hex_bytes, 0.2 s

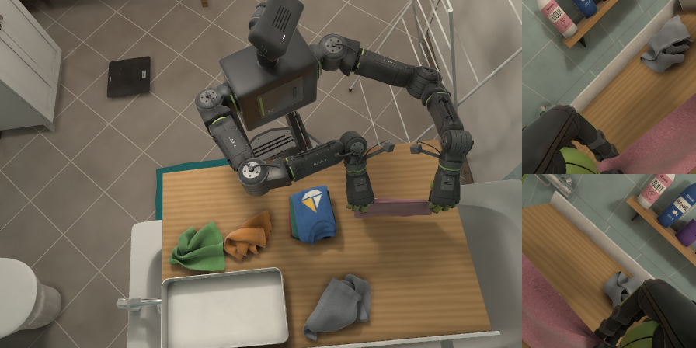R 182 1243 391, 2 99 -10, 18 -10 -98, 3, tips 16 34 125, 22 52 126, 5 53 126, -13 47 122, -28 49 109. L 389 1243 384, -2 100 -10, 17 10 98, 1, tips 15 -36 125, 21 -52 126, 8 -51 126, -12 -47 122, -28 -49 109. Base. Camera 2248, -10 92 38, 99 11 0

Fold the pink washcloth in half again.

7E78A183878E8087E7FFF8008008008008008008008008008008008008008008007DF7938298647F97E4FFF800800800800800800800800800800800800800800800800800800
